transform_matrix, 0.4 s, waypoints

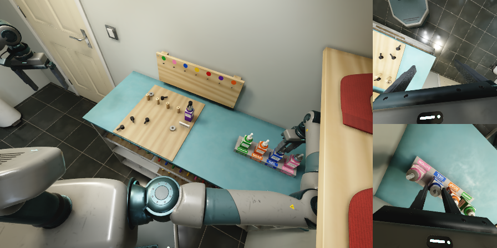R 288 -842 132, 0 0 -100, 9 100 0, 46. L 640 287 307, 0 0 -100, 0 100 0, 128. Base. Camera -26 -279 894, 56 -9 -82, -11 -99 4
right matrix: -0.996 0.089 0.001 0.288 0.089 0.996 0.001 -0.842 -0.001 0.001 -1.000 0.132; gripper: 0.046
left matrix: -1.000 -0.001 -0.002 0.640 -0.001 1.000 0.001 0.287 0.002 0.001 -1.000 0.307; gripper: 0.128
base: 0.000 0.000 0.000

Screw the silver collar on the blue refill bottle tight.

right matrix: -0.610 -0.793 -0.002 0.288 -0.793 0.610 0.002 -0.842 0.000 0.003 -1.000 0.132
left matrix: -1.000 -0.001 -0.001 0.640 -0.001 1.000 0.000 0.288 0.001 0.000 -1.000 0.307
